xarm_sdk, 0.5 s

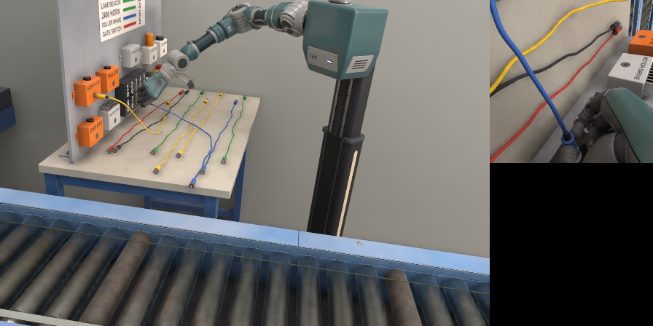R 458 -577 917, 41 -61 -68, 65 72 -25, 2, tips 20 36 106, 18 61 108, 6 45 62, -10 42 56, -22 42 51. Base. Camera 1139 989 1486, -56 -71 -43, -81 58 9
arm.set_servo_cartesian([457.9, -576.8, 917.2, -159.9, 43.3, 151.9])
arm.set_gripper_position(18)
arm.move_thumb(20.1, 35.9, 106.3)
arm.move_index(18.5, 60.7, 107.7)
arm.move_middle(6.4, 45.1, 62.3)
arm.move_ring(-10.5, 42.3, 56.0)
arm.move_little(-22.2, 42.1, 51.0)
base.move(0.0, 0.0, 0.0)

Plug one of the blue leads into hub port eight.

arm.set_servo_cartesian([463.5, -582.7, 919.9, -159.8, 43.7, 151.9])
arm.set_gripper_position(0)
arm.move_thumb(22.4, 63.6, 83.4)
arm.move_index(25.4, 31.2, 84.6)
arm.move_middle(6.4, 45.1, 62.2)
arm.move_ring(-10.7, 42.5, 55.9)
arm.move_little(-21.7, 41.7, 51.2)
base.move(0.0, 0.1, 0.0)
